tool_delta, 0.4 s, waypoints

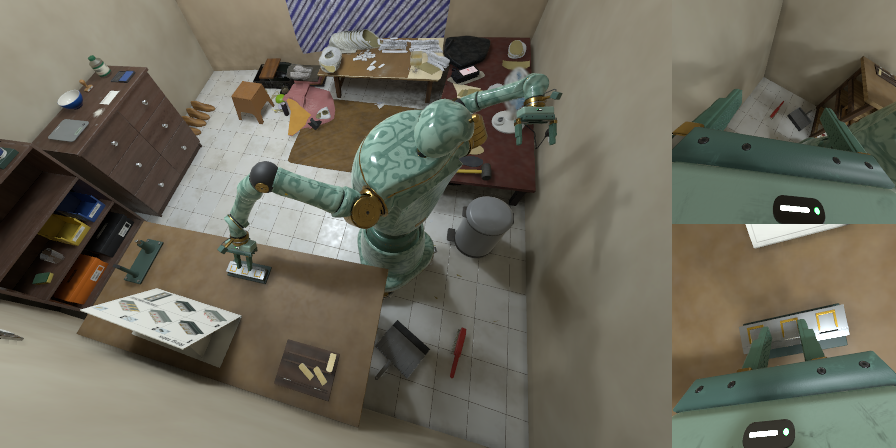R -523 1071 410, -14 84 -53, -97 0 25, 37. L 605 920 778, -5 44 -90, -99 -13 -1, 110. Base. Camera 1141, -13 87 47, 99 14 0

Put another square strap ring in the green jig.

R582392544500500500500 L500500501500500500500
